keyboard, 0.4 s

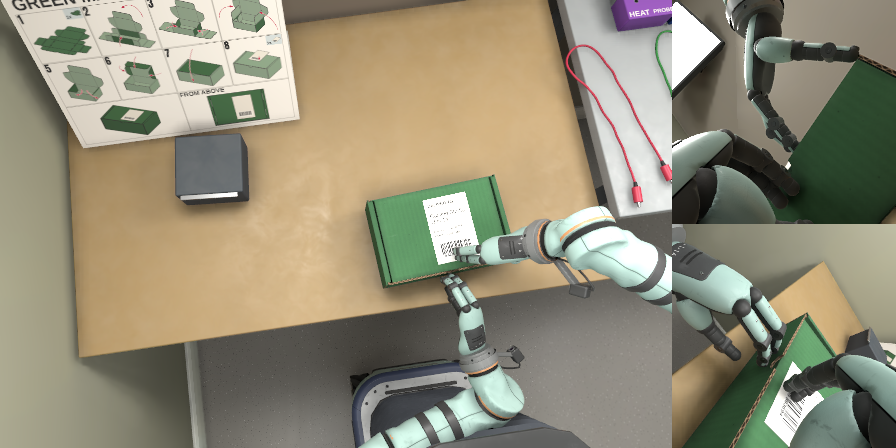R 254 899 134, 4 98 18, -99 6 -10, 81, tips 13 -11 103, 18 89 104, 6 89 106. L 196 943 79, -38 48 79, 13 87 -47, 21, tips 13 -23 104, 18 -57 106, 3 -56 105. Base. Camera 1810, 0 98 20, 100 0 0

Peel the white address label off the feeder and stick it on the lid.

R> d6 r19 s1 e3 x1 middle -3 2 0 L> a10 r6 s21 z28 thumb 0 14 -1 index 1 -17 -3 middle 0 -15 -1
